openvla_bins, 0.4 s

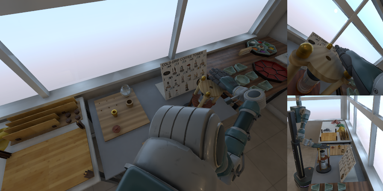R 417 -49 746, -12 16 98, -22 -97 13, 28, tips 56 104 74, 26 141 100, 4 153 102, -17 145 97, -40 123 85. Base. Head -61 53. Camera 846, 0 -60 -80

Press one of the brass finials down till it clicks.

128 130 130 128 128 128 74 128 128 128 128 128 128 128 128 128 128 128 128 128 128 128 128 128 128 128 128
